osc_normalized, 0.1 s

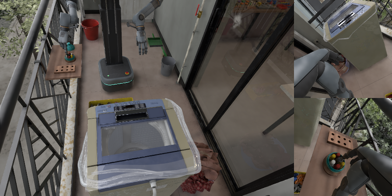R 440 -426 892, -10 6 -99, 86 -50 -12, 72, tips 16 -13 122, 29 106 123, 6 44 75, -13 40 66. L 620 117 947, 0 0 -100, -100 0 0, 96, tips 17 13 122, 29 -106 123, 6 -107 125, -18 -107 121. Base. Camera 1742 -237 1770, -58 25 -77, 29 95 9

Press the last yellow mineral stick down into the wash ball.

[-0.004, -0.002, -0.034, 0.000, 0.000, 0.000, -0.49, 0.000, 0.000, 0.000, 0.000, 0.000, 0.000, 0.000, 0.000, 0.000, 0.000, 0.000, 0.000, 0.000, 0.000, 0.000, 0.000, 0.000, 0.000, -1.00, 0.000, 0.000, 0.000, 0.000, 0.000, 0.000, 0.000, 0.000, 0.000, 0.000, 0.000, 0.000, 0.000, 0.000, 0.000]
